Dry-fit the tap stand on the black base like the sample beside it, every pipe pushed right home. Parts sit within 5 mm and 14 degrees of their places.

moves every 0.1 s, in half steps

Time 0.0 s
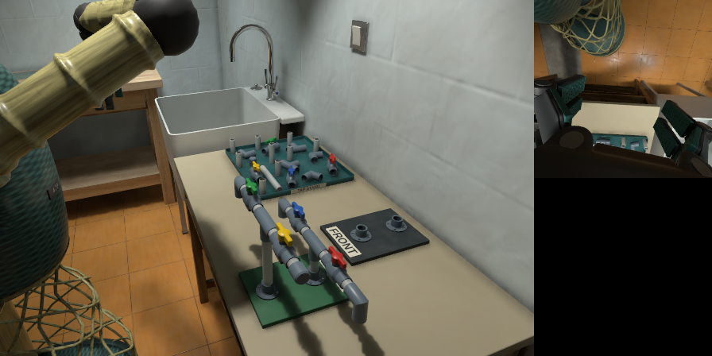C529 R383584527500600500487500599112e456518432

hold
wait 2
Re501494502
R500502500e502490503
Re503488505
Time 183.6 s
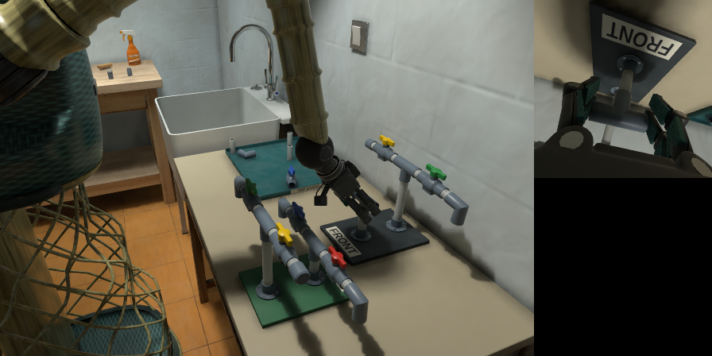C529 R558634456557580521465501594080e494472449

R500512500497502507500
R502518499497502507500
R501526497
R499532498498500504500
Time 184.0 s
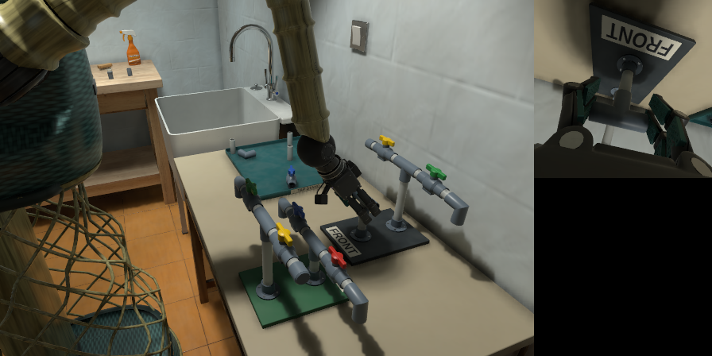C529 R558635456555581519465501594080e494473450

R500532500
R499528498
hold
R499520498
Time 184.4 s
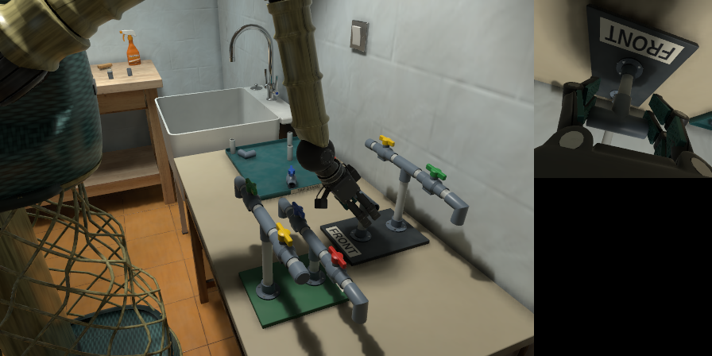C529 R559637456556581519465502594079e495475450

hold
hold
hold
hold
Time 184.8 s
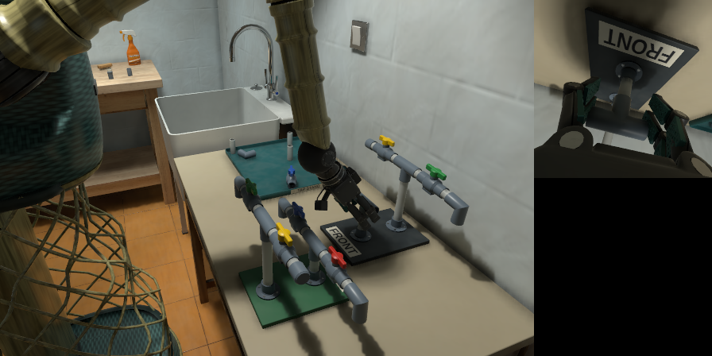C529 R559639456554582519465501594079e495476450

R498506501502500499500
R500506500503500498500
R500506500500500500500
R502506499494500501500
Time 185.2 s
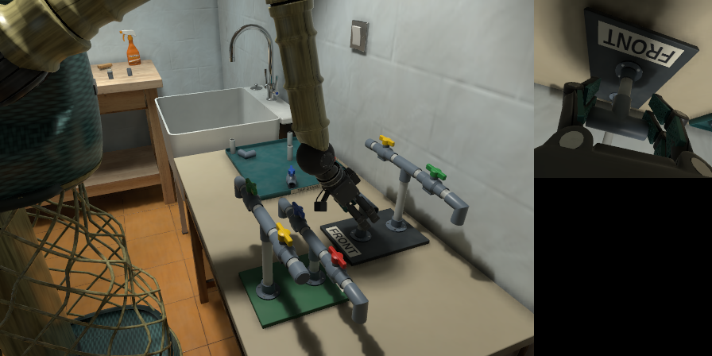C529 R558639456555581520465501594079e496476450

R500506500493500504500
R500506500498500508500
R499506498504500507500
R499506498507500503500
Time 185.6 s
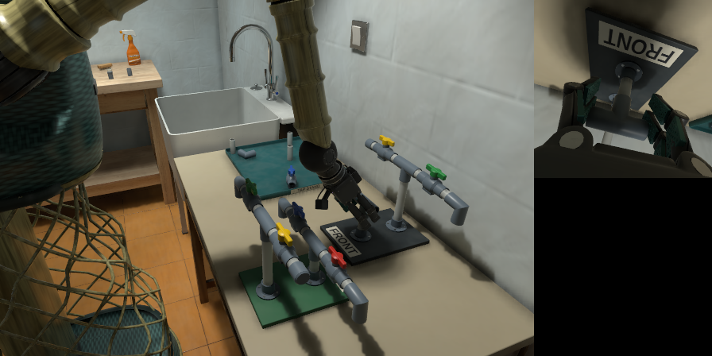C529 R559639456553582519465501594079e496475449

hold
R499506503498502501500
hold
hold
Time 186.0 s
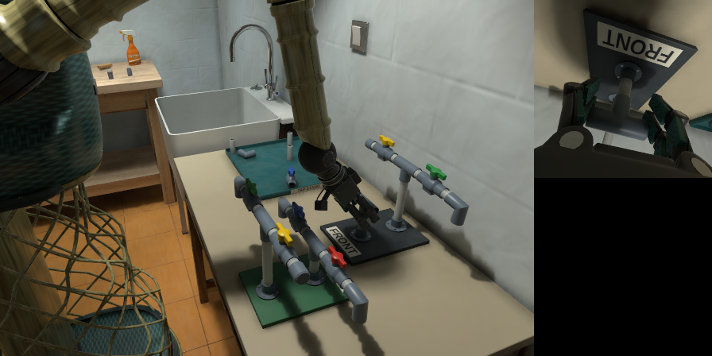C529 R558639456554582519466500594079e496476449

hold
R500502500
hold
hold
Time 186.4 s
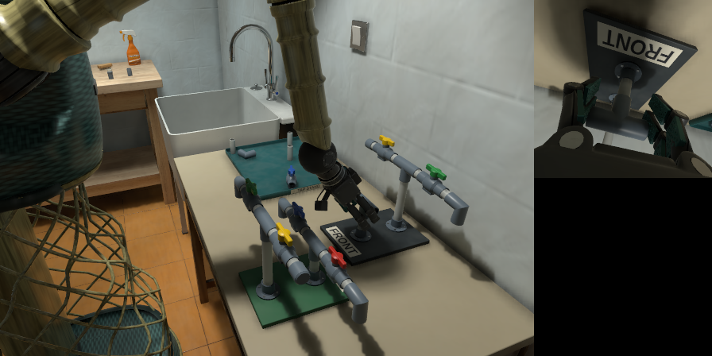C529 R558639456554582520466500594079e496476448

hold
R500500500
hold
hold
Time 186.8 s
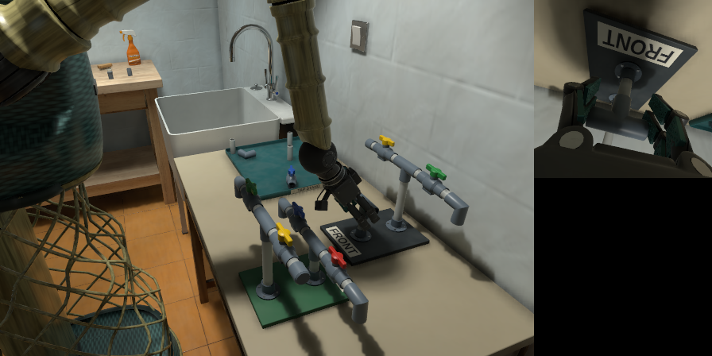C529 R559639456553582520466500594079e496475448

hold
hold
R498502501499498498500
R497504499498498497500
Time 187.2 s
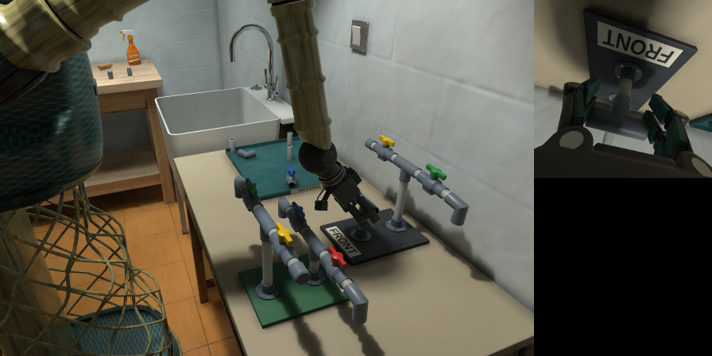C529 R558639456554582520465500594079e496476449

R498506501
R500508500
R500512500
R500514500500500500500
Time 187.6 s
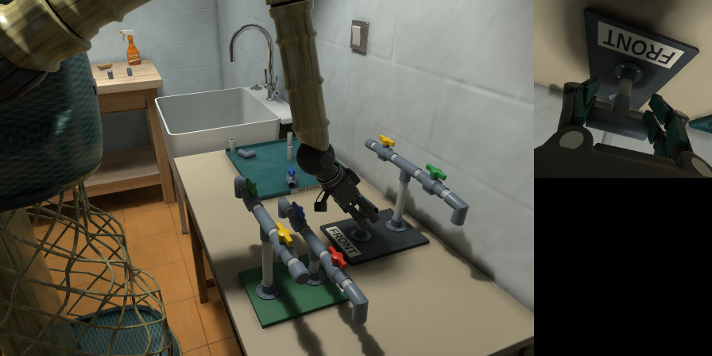C529 R558639456555581519465501594079e496477450

hold
hold
hold
R500514500501500502500
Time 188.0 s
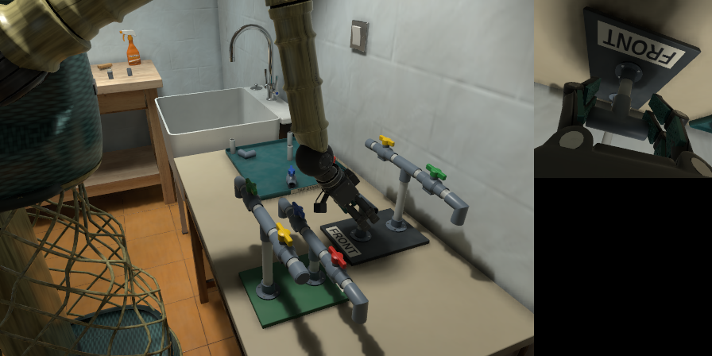C529 R558640456556580520465502594079e496477451

R500514500503500501500
R500514500498500501500
R499514498493500504500
R497514499493500509500
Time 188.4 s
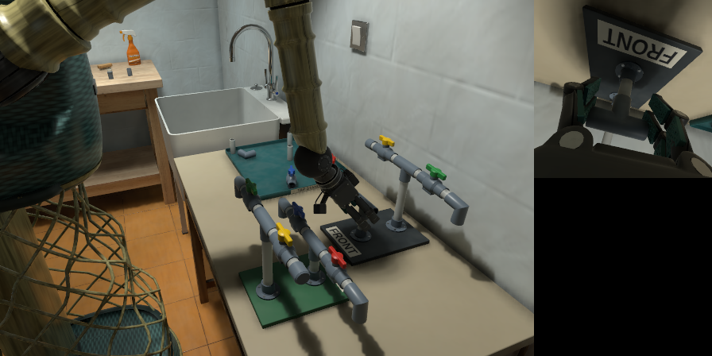C529 R558640456558579520465502594079e496478453

R497512499497500511500
R499510498504500507500
R498510501508500505500
R499510503504500502500
